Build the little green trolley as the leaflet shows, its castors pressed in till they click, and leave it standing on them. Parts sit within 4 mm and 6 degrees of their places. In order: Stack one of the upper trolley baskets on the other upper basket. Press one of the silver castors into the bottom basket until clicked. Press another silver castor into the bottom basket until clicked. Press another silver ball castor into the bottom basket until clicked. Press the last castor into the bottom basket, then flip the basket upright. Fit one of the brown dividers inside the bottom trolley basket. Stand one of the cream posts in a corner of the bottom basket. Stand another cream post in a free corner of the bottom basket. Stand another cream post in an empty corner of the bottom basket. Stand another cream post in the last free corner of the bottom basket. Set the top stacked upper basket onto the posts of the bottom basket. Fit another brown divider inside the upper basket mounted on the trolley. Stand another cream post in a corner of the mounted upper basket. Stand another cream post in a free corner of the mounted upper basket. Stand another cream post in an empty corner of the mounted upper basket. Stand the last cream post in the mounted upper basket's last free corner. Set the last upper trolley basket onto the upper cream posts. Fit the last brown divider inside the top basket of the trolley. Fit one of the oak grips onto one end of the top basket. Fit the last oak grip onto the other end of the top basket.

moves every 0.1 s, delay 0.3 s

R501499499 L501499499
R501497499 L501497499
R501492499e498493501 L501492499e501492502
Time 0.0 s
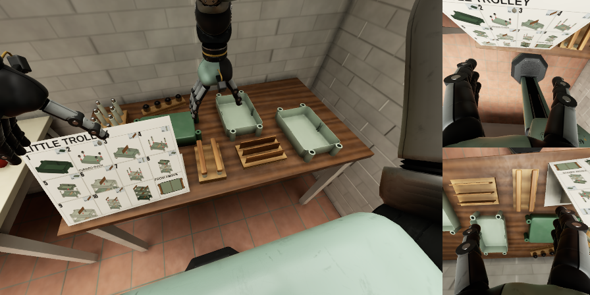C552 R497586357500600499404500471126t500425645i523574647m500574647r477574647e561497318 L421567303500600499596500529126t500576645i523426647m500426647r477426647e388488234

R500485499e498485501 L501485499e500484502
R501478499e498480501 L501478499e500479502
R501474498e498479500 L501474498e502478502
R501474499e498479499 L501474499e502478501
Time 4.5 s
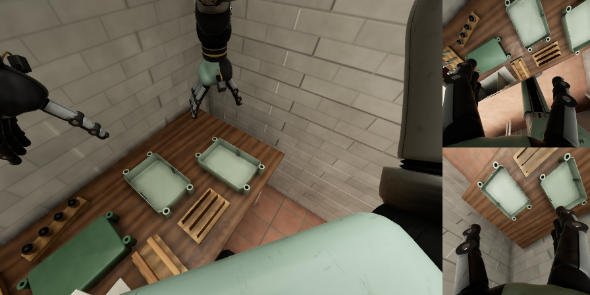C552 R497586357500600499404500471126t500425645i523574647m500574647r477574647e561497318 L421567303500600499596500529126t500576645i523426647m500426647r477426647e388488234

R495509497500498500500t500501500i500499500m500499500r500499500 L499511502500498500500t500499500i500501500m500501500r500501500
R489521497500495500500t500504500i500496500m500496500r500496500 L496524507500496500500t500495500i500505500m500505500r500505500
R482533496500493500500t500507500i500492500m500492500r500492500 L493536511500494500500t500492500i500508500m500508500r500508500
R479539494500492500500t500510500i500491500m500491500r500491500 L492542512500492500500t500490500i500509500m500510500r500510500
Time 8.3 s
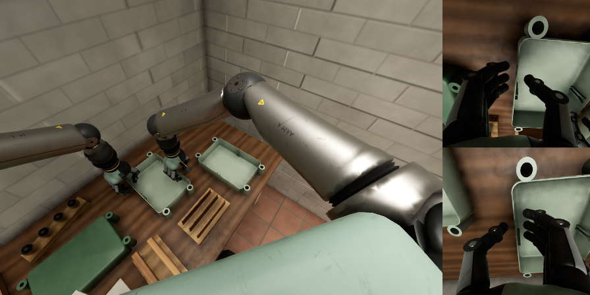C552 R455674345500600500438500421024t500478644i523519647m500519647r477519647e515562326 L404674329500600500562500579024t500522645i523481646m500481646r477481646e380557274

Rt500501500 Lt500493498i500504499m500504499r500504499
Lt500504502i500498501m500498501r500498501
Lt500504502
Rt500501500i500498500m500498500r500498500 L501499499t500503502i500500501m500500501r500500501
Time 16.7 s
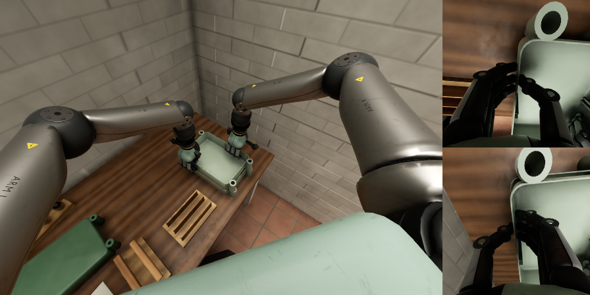C553 R520667370500600500440500420000t500492644i523506646m500506646r477506646e571551336 L469667351500600500560500580000t500508644i523494645m500494645r477494646e427560301

Lt500501500i500499500m500499500r500500501
Lr500499500
Lt500500499
Lt500500499i500499499m500499499r500499499
Lt500502500i500497500m500497500r500497500
L500497498t500507500i500491500m500492500r500491500
L500489498t500512501i500488501m500488501r500488501
R500499498501500500500 L499480498t500512501i500488501m500488501r500488501
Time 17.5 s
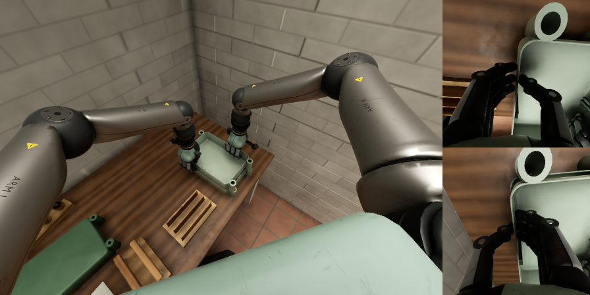C553 R520667370500600500440500420000t500492644i523506646m500506646r477506646e571551336 L469667352500600500560500580003t500512644i523491645m500491645r477491646e427560301

L499471498
L500465498t500504500r500496500
L500462498
L500465498
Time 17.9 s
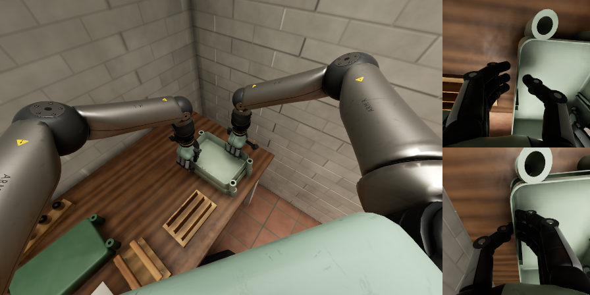C553 R520667370500600500440500420000t500492644i523506646m500506646r477506646e571551336 L469659351500600501560500580027t500523645i523479647m500479647r477479647e424555300

L500472499
L500479499
L499489498
L499496498
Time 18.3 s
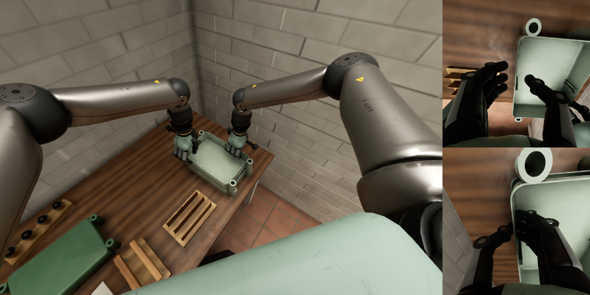C552 R520667370500600500440500420000t500492644i523506646m500506646r477506646e571551336 L469645351500600501560500580029t500524645i523477647m500477647r477477647e422546300

hold
hold
Lt500501500i500499500m500499500r500499500
Lt500508503i500489502m500492502r500488502
Lt500524505i500463503m500476504r500463503
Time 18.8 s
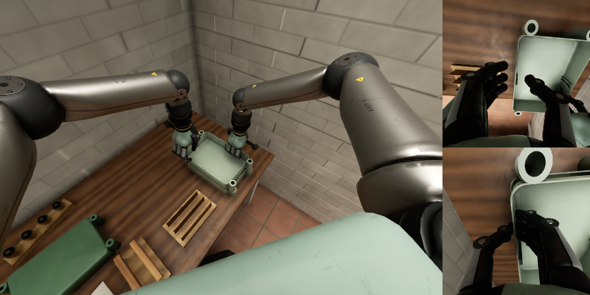C553 R520667370500600500440500420000t500492644i523506646m500506646r477506646e571551336 L469642351500600500560500580030t500524645i523477647m500477647r477477647e422545300

Lt500537503i500437492m500460502r500437492
Lt500540499i500436481m500459498r500436481
Lt500529496m500471495
Lt500520495m500486496
Li500492494r500492493
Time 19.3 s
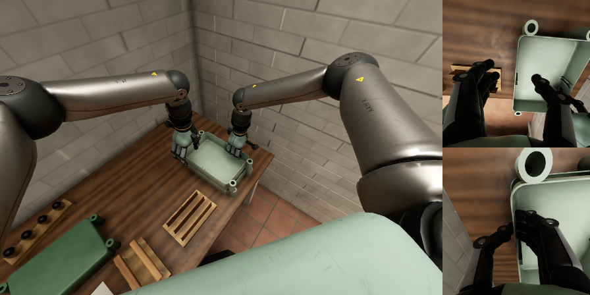C553 R520667370500600500440500420000t500492644i523506646m500506646r477506646e571551336 L469642351500600500560500580086t500550650i523429647m500447651r477429647e422545300

Lt500506498i500496496
R499499499500500500500t500528481i500482491m500483491r500482491 L497500498500499500500t500500499m500502500e501497500
Rt500510495i500494498m500494498r500494498 L489501495500497500500t500495499i500499499m500506500r500499499e492492497
R499498499t500499500i500501500m500501500r500501500e496498501 L478502490500495500500t500492500m500508500e482492494
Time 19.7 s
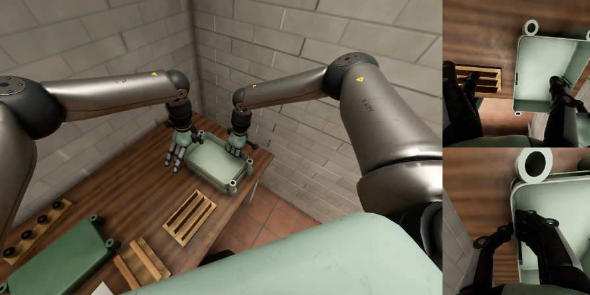C553 R520667370500600500440500420000t500492644i523506646m500506646r477506646e571551336 L469642351500600500560500580126t500574646i523399630m500427647r477399631e422545300

Rt500499500 L466505485500492500500t500491500m500509500e470497490
Ri500501500m500501500 L458506483500490499500t500490500m500510500
Rr500501500 L454507481500490499500t500491500m500511500
R500498499t500499500i500503500m500503500r500503500 L453508480500490500500t500493500m500511500
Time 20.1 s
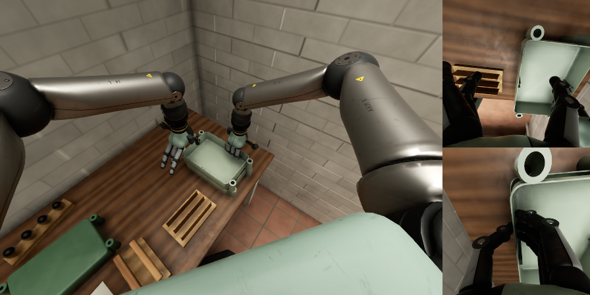C553 R520667370500600500440500420000t500490644i523507646m500507647r477507647e570550336 L463643349500600500555500584116t500568645i523397629m500434647r477398629e414542297

Rt500493500i500509500m500508500r500508500 L454507480500489500500t500494500m500511500
R500497499t500488500i500511500m500511500r500511500 L453507480500488500500t500494499m500511500
R500490499t500487500i500512500m500512500r500512500 L453507480500489500500t500493499m500511500
R500481499t500491500 L453508480500490500500t500492499m500511500
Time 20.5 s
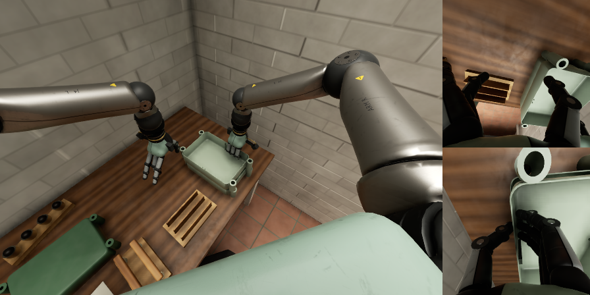C553 R521666370500600500440500420003t500488645i523509646m500509646r477510646e571550336 L443646341500600501541499591094t500558646i523397629m500447647r477398629e396543288

R500471498 L454508480500490500500t500492500m500510500e473502475
R501464499 L453508480500489500500t500491500m500505500e473506473
R501463499 L453506480500489500500t500491500m500504500e474509471
R501466498 L453507480500489500500t500491500e479508473
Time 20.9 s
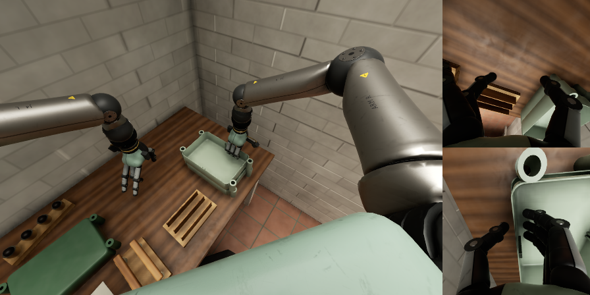C552 R521661370500600500440500420027t500476645i523522646m500521646r477522646e573546335 L422650332500600501525499597073t500551645i523397629m500460647r477398629e382545276

R501473499 L454507481500489500500t500491500
R500480500 L455507482500489500500t500490499i500502502m500518496r500502502
R501489499500500500500 L454508481500489500500t500499500i500499500m500501500r500499500
L454507480500489500500t500499500
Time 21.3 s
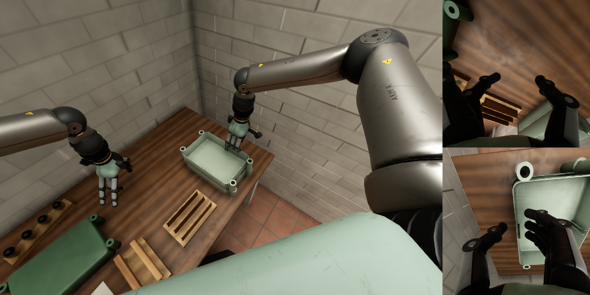C552 R521645370500600500440500420030t500475645i523523646m500523646r477523646e577538334 L399654323501600501506499600057t500540645i523397629m500465647r477398629e371548262

L454507480500489501500t500499500m500493501
L454507481500489501500t500499500m500496500
L453507481500489500500e492502482
L454507481500489500500
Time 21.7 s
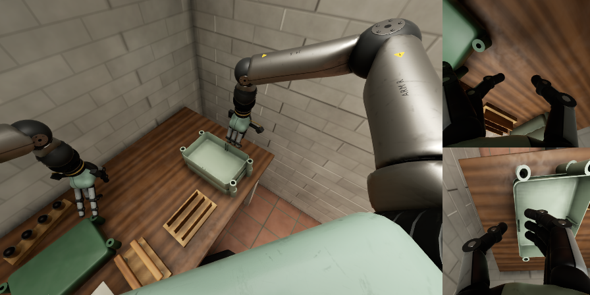C552 R521642370500600500440500420030t500475645i523523646m500523646r477523646e577536334 L379658315500600501489499599051t500536645i523398630m500468647r477398630e364551250

L454507481500489501500
L455507481500489500500
L455506481500489500500
L454506481500489501500
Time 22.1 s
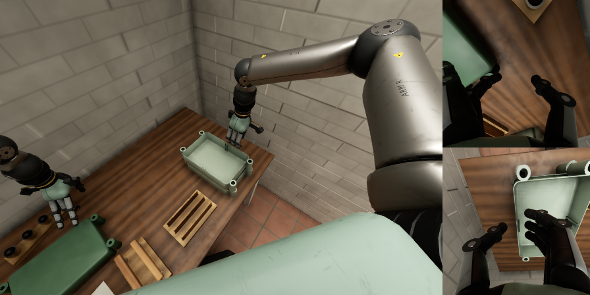C552 R521643370500600500440500420030t500475645i523523646m500523646r477523646e577537334 L360662307500600501475499597052t500536645i523398630m500466646r477399630e361553241

L456506481500490501500
L460506483500491500500
L467504486500492500500
L477503490500494501500
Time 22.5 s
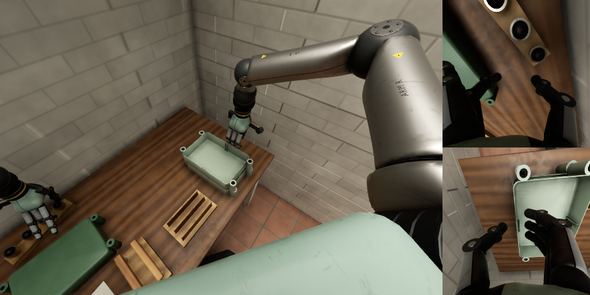C552 R521643370500600500440500420030t500475645i523523646m500523646r477523646e577537334 L338665298500600500457500591052t500536645i523398630m500466646r477399630e360555237

L488501494500496501500
hold
hold
hold
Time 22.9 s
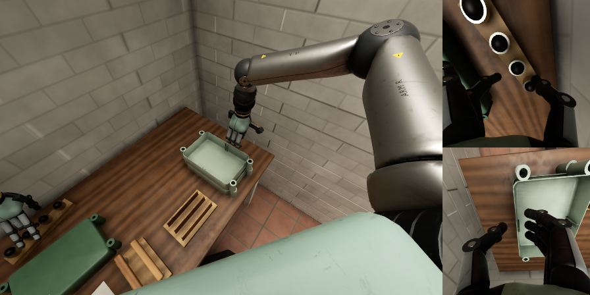C552 R521643370500600500440500420030t500475645i523523646m500523646r477523646e577537334 L327667294500600500449500586052t500536645i523398630m500466646r477399630e361557238

hold
hold
L501498500
R501500500 L502498500
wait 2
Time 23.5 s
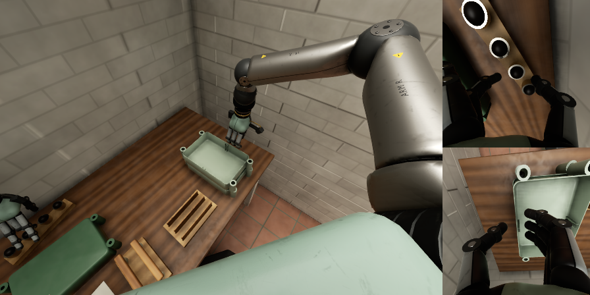C552 R521643370500600500440500420030t500475645i523523646m500523646r477523646e577537334 L326667294500600500449500586052t500536645i523398630m500466646r477399630e361557238

hold
L503509501t500499500i500499499m500501500r500499499
L504519502500501500500t500493499i500501500m500511498r500501500
L503522501t500499500i500499499m500501500r500499499
L502517500t500494499i500499499m500508499
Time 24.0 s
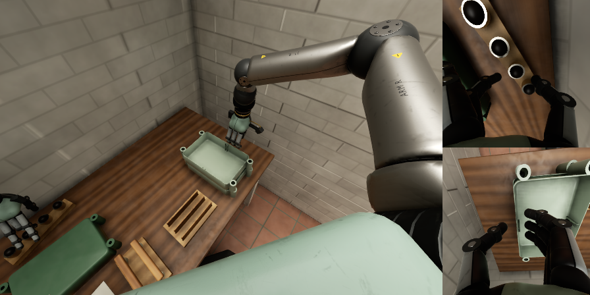C552 R521643370500600500440500420030t500475645i523523646m500523646r477523646e577537334 L326668294500600500449500586052t500536645i523398630m500466646r477399630e361558239

L502509500t500501500i500496496m500497501
Lm500497501r500496496
R502499499
hold
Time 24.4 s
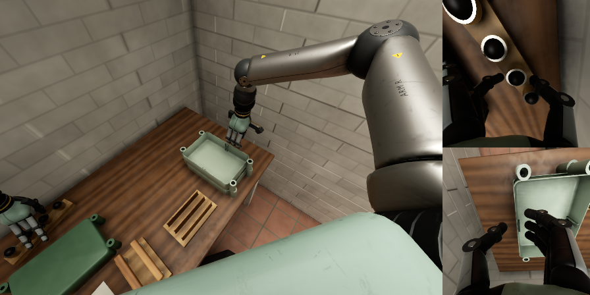C552 R521643370500600500440500420030t500475645i523523646m500523646r477523646e577537334 L327677295500600500449500586042t500532644i523401632m500472646r477400632e362562242

L501498499t500499501i500497497m500502500r500497498
L501499499t500496501m500505500
L501500499m500505500
Lt500495500i500496496m500505500
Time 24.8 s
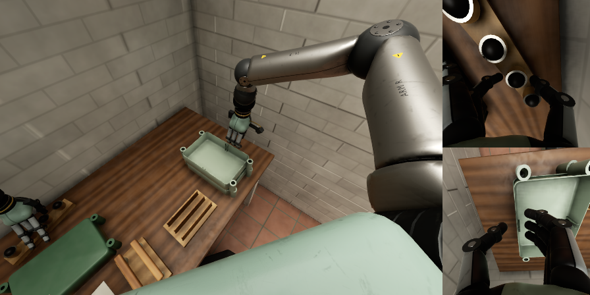C552 R521643370500600500440500420030t500475645i523523646m500523646r477523646e577537334 L327677295500600500449500586047t500533644i523401632m500469647r477400632e362563242

Lt500494500m500505500
Lt500494500m500505500
Lt500499499m500502499
Lt500483494i500497498m500527489r500503503
